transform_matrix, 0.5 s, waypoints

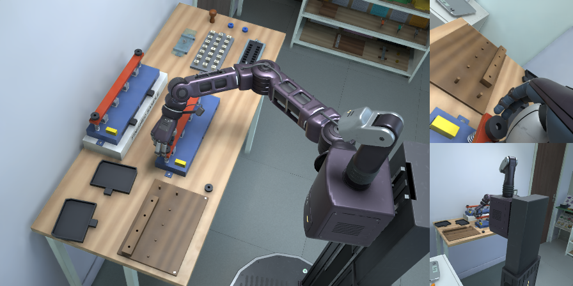R 545 -213 97, -1 0 -100, 35 94 0, 37, tips 12 15 105, 20 64 106, 5 65 106, -8 34 55, -18 32 50. Base. Camera 381 613 1284, 1 -59 -80, -99 -13 8
matrix: -0.938 0.346 -0.005 0.545 0.346 0.938 -0.001 -0.213 0.005 -0.003 -1.000 0.097; gripper: 0.037; thumb: 0.012 0.015 0.105; index: 0.020 0.064 0.106; middle: 0.005 0.065 0.106; ring: -0.008 0.034 0.055; little: -0.018 0.032 0.050
base: 0.000 0.000 0.000

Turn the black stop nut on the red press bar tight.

matrix: -0.986 -0.167 -0.003 0.546 -0.167 0.986 0.002 -0.212 0.003 0.003 -1.000 0.097; thumb: 0.012 0.014 0.105; index: 0.020 0.063 0.105; middle: 0.005 0.064 0.106; little: -0.018 0.032 0.049
